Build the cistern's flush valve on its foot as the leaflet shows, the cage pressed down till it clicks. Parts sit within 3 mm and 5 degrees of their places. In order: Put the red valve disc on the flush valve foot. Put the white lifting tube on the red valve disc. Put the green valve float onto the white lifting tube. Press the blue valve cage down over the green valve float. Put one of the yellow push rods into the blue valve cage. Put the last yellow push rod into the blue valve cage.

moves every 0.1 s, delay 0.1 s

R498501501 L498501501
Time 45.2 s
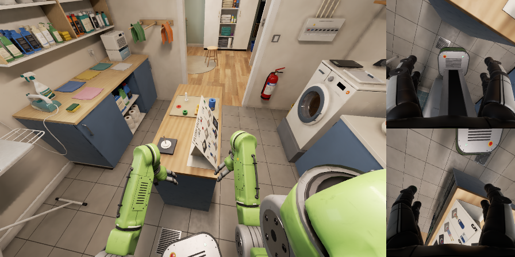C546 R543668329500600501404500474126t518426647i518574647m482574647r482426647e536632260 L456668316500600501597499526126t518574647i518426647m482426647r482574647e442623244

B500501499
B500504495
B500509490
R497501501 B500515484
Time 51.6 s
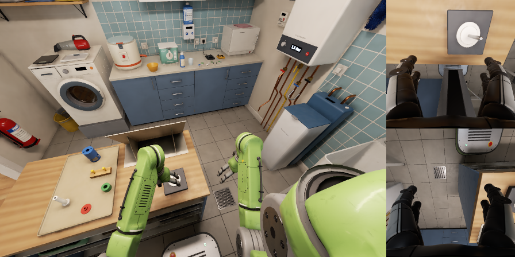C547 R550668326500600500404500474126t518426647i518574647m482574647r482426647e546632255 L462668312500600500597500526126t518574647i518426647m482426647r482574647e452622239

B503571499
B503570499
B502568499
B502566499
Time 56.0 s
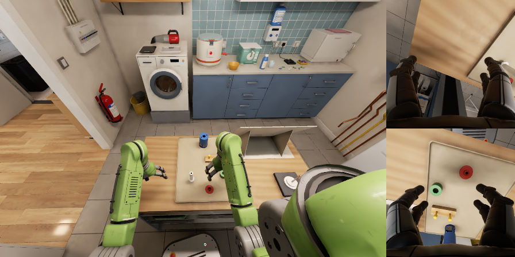C547 R530670327501600500404501473098t518442647i518556647m482556647r482444647e543632256 L443670320500600500588500547126t518574647i518426647m482426647r482574647e447623243

R476525471t500506500i500489500m500489500r500511500 L476499508501492501500
R487527479t500507500i500489500m500489500r500511500 L488499504501496501500
R495522490t500508500i500489500m500489500r500511500
R499513497t500509500i500489500m500489500r500511500 L500500500
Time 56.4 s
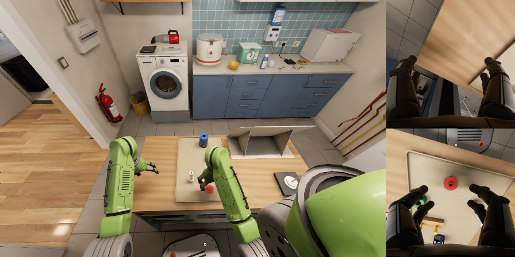C547 R521679318500600500404500472076t518450647i518543647m482543647r482457647e546634248 L434670323500600500583500555126t518574647i518426647m482426647r482574647e445622249

Rt500509500i500488500m500488500r500512500
Rt500509500i500489500m500489500r500511500
R500499499t500510500i500494500m500494500r500506500
Rt500512499i500496499m500496499r500504499
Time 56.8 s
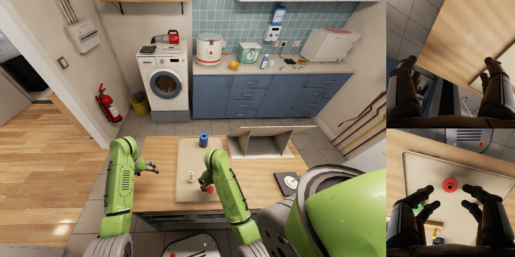C547 R521682318500600500404500472052t518462647i518529647m482529647r482471647e546636247 L434670323500600500584500555126t518574647i518426647m482426647r482574647e445623248

Rt500504499i500493498m500493498r500507498
Rt500513497i500478493m500478493r500522493
R500499499t500504500i500501500m500501500r500499500 L500499498
Rt500511498i500491498m500491498r500509498
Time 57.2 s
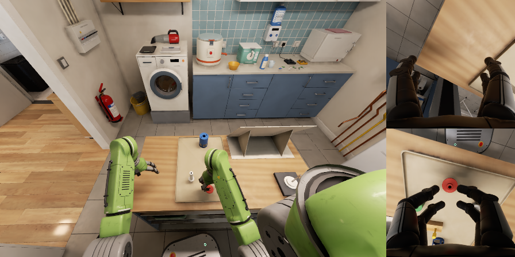C547 R521682318500600500404500472025t518474645i518516643m482516643r482484643e546636247 L434670323500600500584500555126t518574647i518426647m482426647r482574647e445623249

Rt500497501i500511503m500511503r500489503
hold
hold
hold
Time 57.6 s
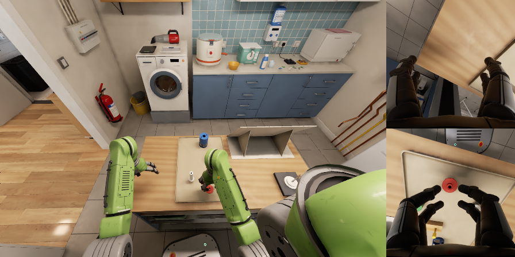C547 R521682318500600500404500472034t518474646i518524646m482524646r482476646e546636247 L434670323500600500584500555126t518574647i518426647m482426647r482574647e445623248

R501510499
R502521500
R502528500i500501500m500501500
R501528500501500500500r500499500
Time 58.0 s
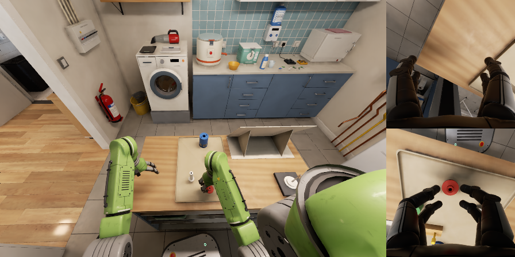C547 R521687318500600499404500472037t518473646i518526646m482526646r482474646e546638247 L434670323500600500584500555126t518574647i518426647m482426647r482574647e445623248

R501524499
R500517498
R500508499
hold
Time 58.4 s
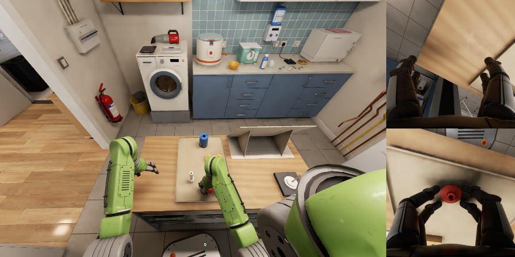C547 R521696318500600500404500472038t518473646i518527646m482527646r482473646e546641246 L434670323500600500584500555126t518574647i518426647m482426647r482574647e445623248

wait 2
Rt500504500i500496500m500496500r500504500
hold
Rt500504500i500496500m500496500r500504500
Rt500504500i500496500m500496500r500504500
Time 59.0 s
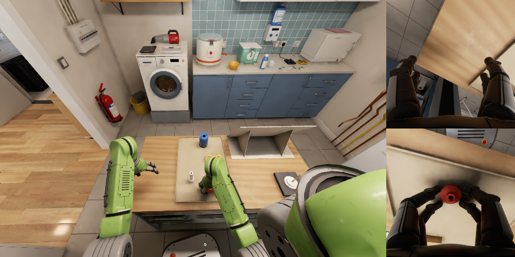C547 R521696318500600500404500472033t518476646i518524646m482524646r482476646e546641245 L434670323500600500584500555126t518574647i518426647m482426647r482574647e445623248

Rt500504500i500496500m500496500r500504500
Rt500504500i500496500m500496500r500504500
Rt500504500i500496500m500496500r500504500
Rt500504500i500496500m500496500r500504500
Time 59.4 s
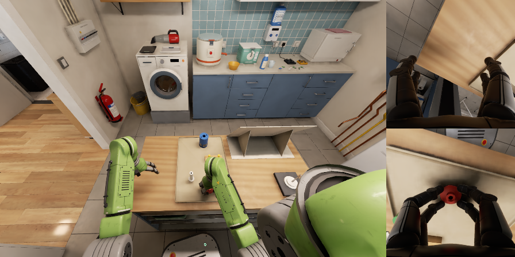C547 R521696318500600500404500472023t518481646i518520646m482520646r482480646e546641245 L434670323500600500584500555126t518574647i518426647m482426647r482574647e445623248

Rt500504500i500496500m500495500r500504500
Rt500504500i500495500m500499500r500505500
Rt500504501i500500499r500500499
Rt500504498i500492497m500492497r500508497
Rt500512494i500480491m500479491r500520491
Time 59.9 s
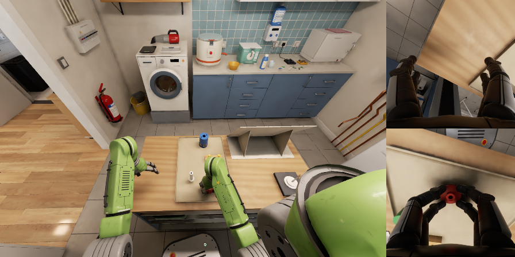C547 R521696318500600500404500472017t519485647i518518647m482519647r482482647e546641246 L434670323500600500584500555126t518574647i518426647m482426647r482574647e445623248

Rt500520490i500469485m500468484r500531485
Rt500521489i500467483m500466482r500533483
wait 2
R501490499t498519490
R504479501500499500500
R513471511500497500500
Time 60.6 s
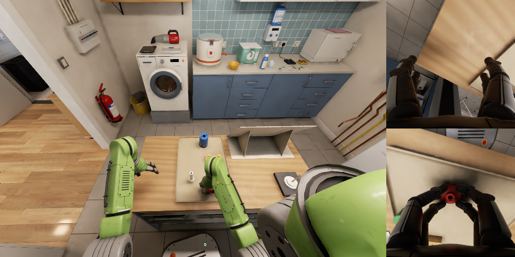C547 R521695318500600500404500472014t521487645i518517647m482518647r482482647e546641245 L434670323500600500584500555126t518574647i518426647m482426647r482574647e445623248

R523471521500495500500
R532476531500493500500
R537482536500491499500
R541485536500490499500
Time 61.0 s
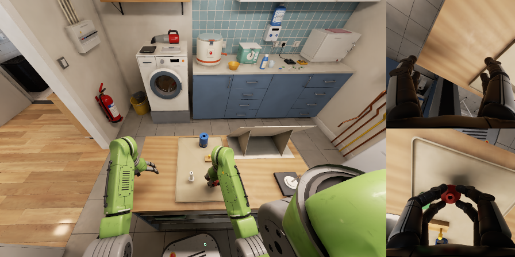C547 R530684326499600500406499466014t521487645i518517647m482518647r482482647e544637252 L434670323500600500584500555126t518574647i518426647m482426647r482574647e445623249

R544485533501489499500
R547484526501489499500
R550483519501489499500
R553482511501488499500
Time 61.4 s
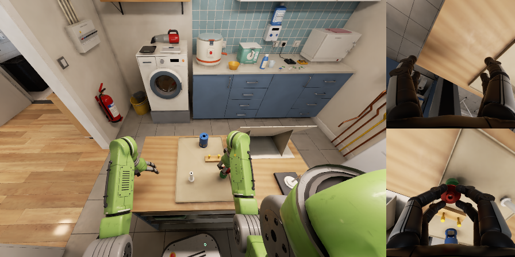C547 R547678339499600500412499452014t521487645i518517647m482518647r482482647e543633264 L434670323500600500584500555126t518574647i518426647m482426647r482574647e445623248

R554482505501488498500
R554483500500488498500
R554483495500488499500
R554483491500488499500
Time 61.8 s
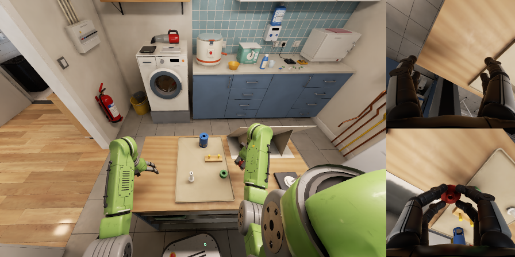C547 R569671343500600501422500438014t521487645i518517647m482518647r482482647e548628271 L434670323500600500584500555126t518574647i518426647m482426647r482574647e445623248

R553483488501488499500
R553483487500488498500
R553483486500488498500
R553483486500489499500
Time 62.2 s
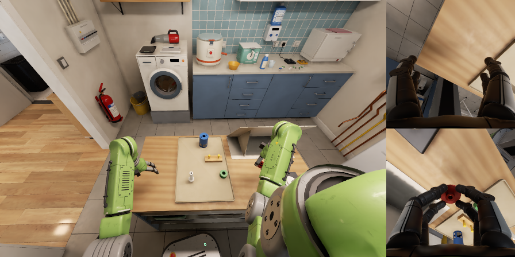C547 R591665339500600501433501425014t521487645i518517647m482518647r482482647e554622274 L434670323500600500584500555126t518574647i518426647m482426647r482574647e445622248

R552483486500489499500
R553483486500488499500
R552483486500488498500
R550484486500489498500
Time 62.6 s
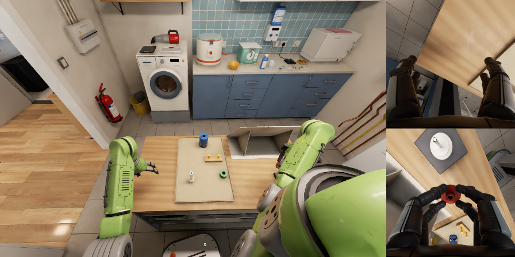C547 R613658333500600501447501415014t521487645i518517647m482518647r482482647e563615277 L434670323500600500584500555126t518574647i518426647m482426647r482574647e445623248

R545486487500490499500
R532495491500493499500e518490504
R518505494501496499500e509498501
R507507497
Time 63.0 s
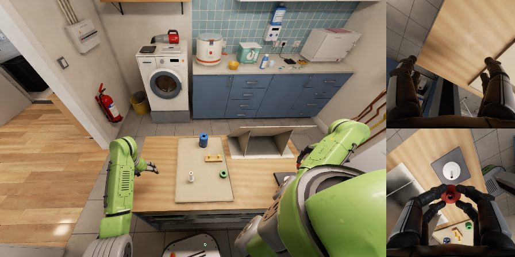C547 R631654329500600501459501409014t521487645i518517647m482518647r482482647e573609280 L434670323500600500584500555126t518574647i518426647m482426647r482574647e444623248

hold
R499499499500500499500
R498499499
R499500498
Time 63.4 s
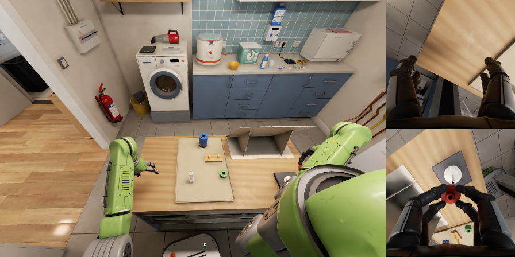C547 R634656328501600502460502408014t521487645i518517647m482518647r482482647e574609280 L434670323500600500584500555126t518574647i518426647m482426647r482574647e445623248

R503506495
R505514491
R504520491
R502522494
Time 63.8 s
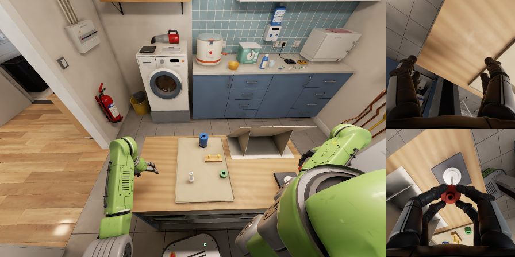C547 R635658327501600502460502408014t521487645i518517647m482518647r482482647e574611280 L434670323500600500584500555126t518574647i518426647m482426647r482574647e445623248

R501517497
R500510498
R499505499
R499504499
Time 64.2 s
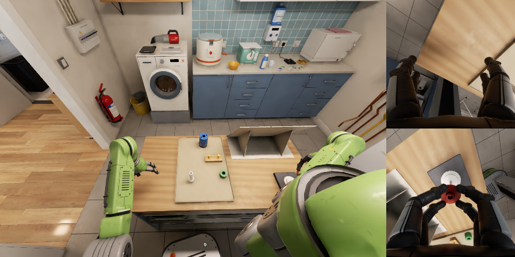C547 R636666325501600501460502408014t521487645i518517647m482518647r482482647e574615279 L434670323500600500584500555126t518574647i518426647m482426647r482574647e444623248

R499504499
R500505499
hold
hold
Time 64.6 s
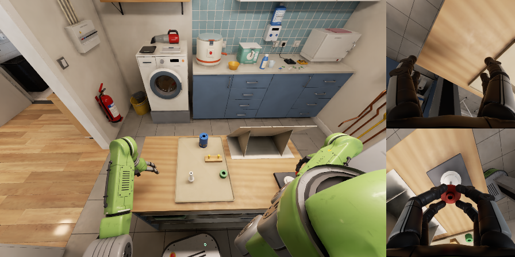C547 R636668326501600501460502408014t521487645i518517647m482518647r482482647e574616279 L434670323500600500584500555126t518574647i518426647m482426647r482574647e445623248

R499499498
hold
R499501499
R499509499
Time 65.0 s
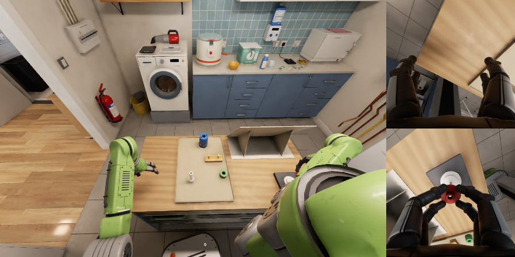C547 R636669325501600502460502408014t521487645i518517647m482518647r482482647e574616279 L434670323500600500584500555126t518574647i518426647m482426647r482574647e445623248

R499519499
R499526499
R500529499
R499529498
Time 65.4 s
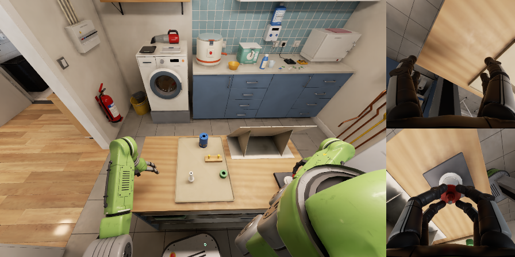C547 R636677326500600501460501408014t521487645i518517647m482517647r482482647e574619279 L434670323500600500584500555126t518574647i518426647m482426647r482574647e445623248

R499526498
R499519499
R499512499
R499505499
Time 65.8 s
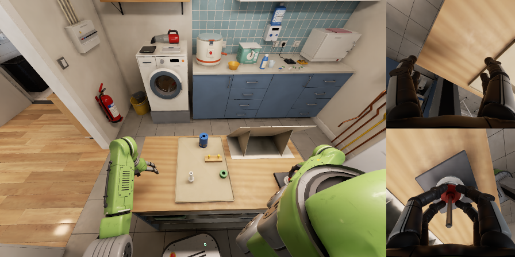C547 R636687325500600501460501408014t521487645i518517647m482517647r482482647e573623278 L434670323500600500584500555126t518574647i518426647m482426647r482574647e444623248

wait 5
R499499499
hold
hold
Rt498516492i500471485m500471485r500531485
Rt498505497i500485493m500484493r500517493
Rt499493501i500501499m500501499r500500499
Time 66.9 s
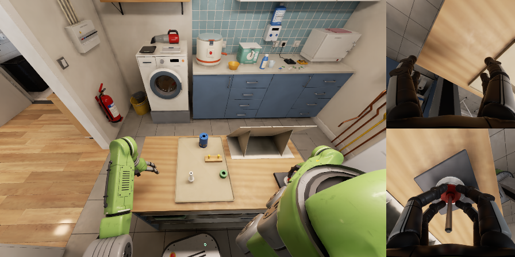C547 R635688325501600502460502408014t521487645i518517647m482517647r482482647e573624278 L434670323500600500584500555126t518574647i518426647m482426647r482574647e445623248

Rt499488501i500508500m500508500r500494499
Rt498487501i500510500m500510500r500493499
Rt498493501i500508501m500508501
Rt499499500i500503500m500503500r500497500
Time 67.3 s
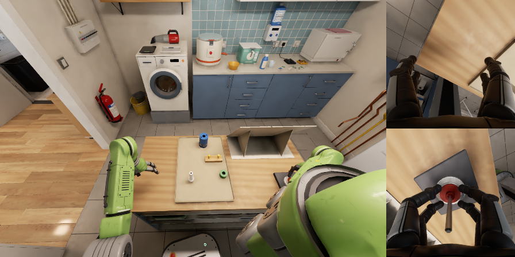C547 R635688325501600502460502408033t519475646i518524646m482524646r482476646e573624278 L434670323500600500584500555126t518574647i518426647m482426647r482574647e444623248

hold
R499493499t500501500i500499500
R499483499
R499470499
R499457499
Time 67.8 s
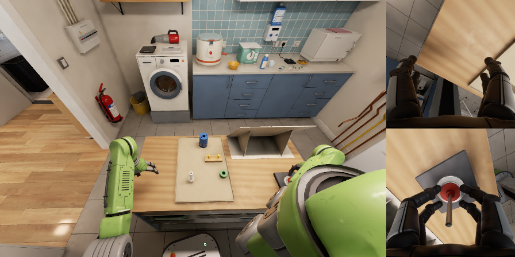C547 R635685325501600502460502408034t519475646i518525646m482525646r482475646e573623278 L434670323500600500584500555126t518574647i518426647m482426647r482574647e444623248

R497449499
R492447501
R479457505
R463475511
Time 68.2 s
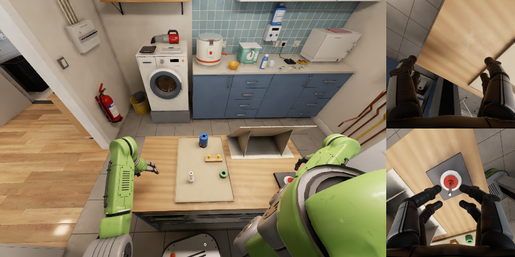C547 R634666326501600502460503408033t519475646i518525646m482526646r482475646e573616278 L434670323500600500584500555126t518574647i518426647m482426647r482574647e444623248

R451490515
R445497517
R445499516
R445500516499500501500
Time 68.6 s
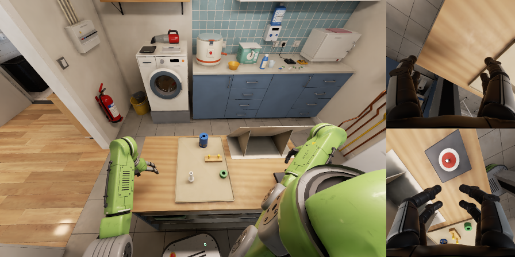C547 R617660332502600502460502408033t519475646i518525646m482526646r482475646e563615277 L434670323499600500584500555126t518574647i518426647m482426647r482574647e445623248

R446500516
R445500517
R445500516
R445500516
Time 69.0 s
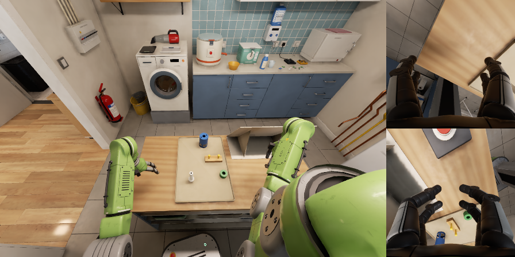C547 R595660339502600501460502408033t519475646i518525646m482526646r482475646e555617275 L434670323499600500584500555126t518574647i518426647m482426647r482574647e445623248

R445500516
R446500517
R446500516
R445500515
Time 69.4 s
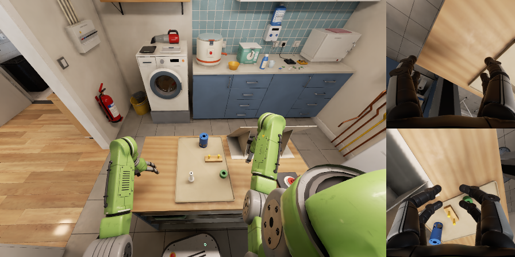C547 R573660346502600501460501408033t519475646i518525646m482526646r482475646e549619275 L434670323500600500584500555126t518574647i518426647m482426647r482574647e445623248

R445500512
R444501508
R444501505500500501500
R444502501
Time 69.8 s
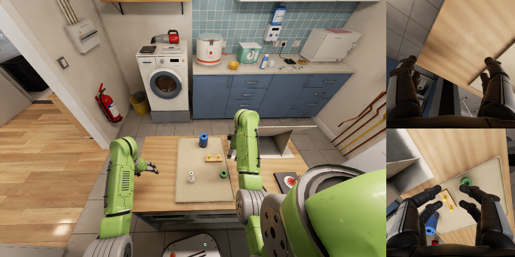C547 R550660351502600501460501408033t519475646i518525646m482526646r482475646e544620277 L434670323500600500584500555126t518574647i518426647m482426647r482574647e445623248

R444502496
R445503491e488503498
R446504485e489501494
R448505479e490500491
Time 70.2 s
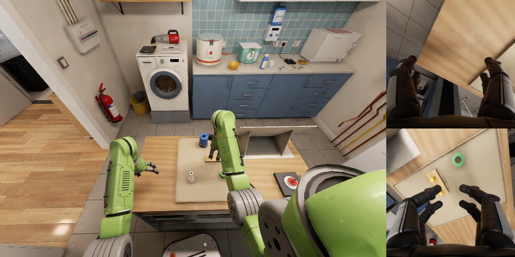C547 R527661351502600500460501408033t519475646i518525646m482526646r482475646e539622278 L434670323500600500584500555126t518574647i518426647m482426647r482574647e445623248

R450506475e491503490
R451506473e492505490
R453506472499500502500
R456506474
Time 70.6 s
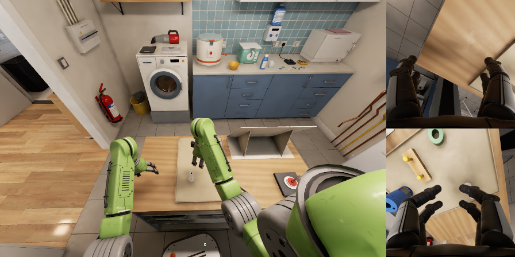C547 R506664342502600501460501408033t519475646i518525646m482526646r482475646e535623273 L434670323500600500584500555126t518574647i518426647m482426647r482574647e445623248

R466509479
R478513487
R490512493
R497506497
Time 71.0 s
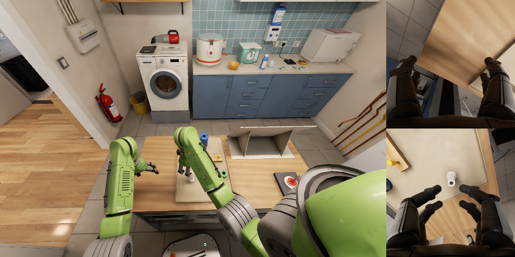C547 R492668333501600500460500408033t519475646i518525646m482526646r482475646e532626272 L434670323500600500584500555126t518574647i518426647m482426647r482574647e445623248

hold
hold
hold
hold
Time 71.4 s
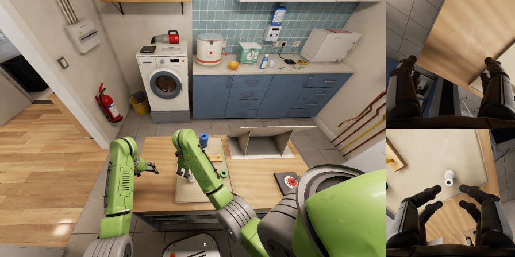C547 R491670333500600500460500408033t519475646i518525646m482526646r482475646e532627271 L434670323500600500584500555126t518574647i518426647m482426647r482574647e445623248

hold
R501500500
hold
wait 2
R502506499t500501500i500498500m500498500r500501500
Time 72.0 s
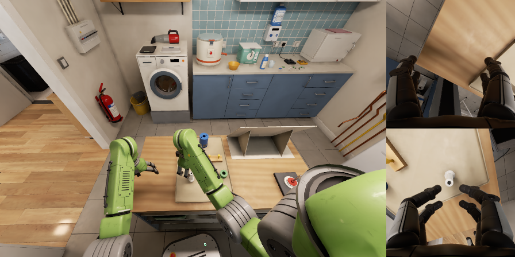C547 R491670333500600500460500408033t519475646i518525646m482526646r482475646e532627271 L434670323500600500584500555126t518574647i518426647m482426647r482574647e445623248

R503512499t500507498i500490497m500490497r500509498
R503516500t500502500i500498500m500498500r500502500
R502516500t500499501i500502501m500501501r500499501
R501515499
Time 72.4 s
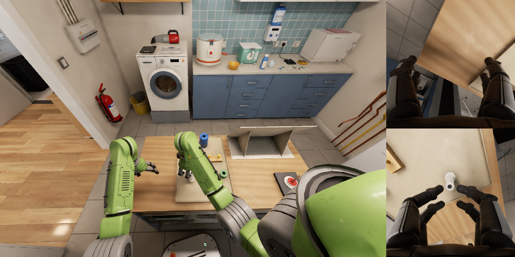C547 R492675333500600499460500408025t519479646i518520645m482521646r482479646e533629271 L434670323500600500584500555126t518574647i518426647m482426647r482574647e445623248

R500511499
Rt500499500m500501500
R500501499
hold
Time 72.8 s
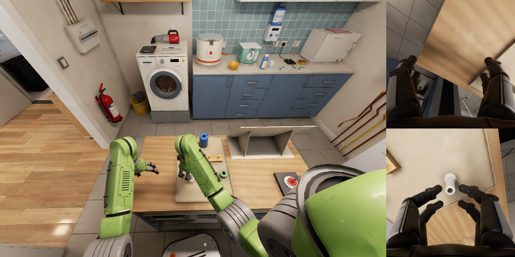C547 R492679333500600500460500408031t519476647i518523647m482524647r482476647e533632270 L434670323500600500584500555126t518574647i518426647m482426647r482574647e445623248

hold
Rt500506500i500495500m500495500r500505500
hold
Rt500506500i500495500m500495500r500505500
Rt500506500i500495500m500495500r500505500
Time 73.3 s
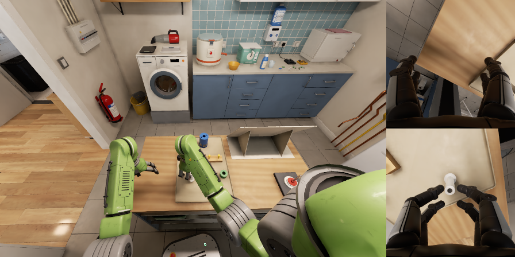C547 R492679333500600500460500408022t519481647i518520647m482520647r482480647e533632270 L434670323500600500584500555126t518574647i518426647m482426647r482574647e445623248

Rt500506500i500495500m500495500r500505500
Rt500506500i500495500m500495500r500505500
Rt500500499i500499500m500495500r500505500
Rm500495500r500505500
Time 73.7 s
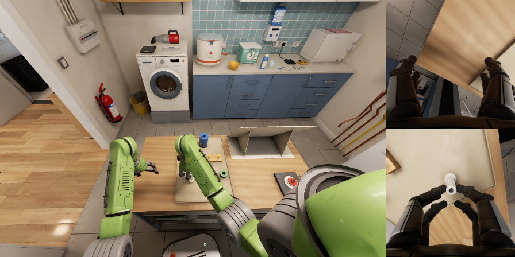C547 R492679333500600500460500408014t519486647i518517648m482514647r482485647e533632270 L434670323500600500584500555126t518574647i518426647m482426647r482574647e445623248

Rt500500499m500495500r500505500
Rm500495500r500505500
Rt500501500m500495500r500505500
Rm500495500r500505500
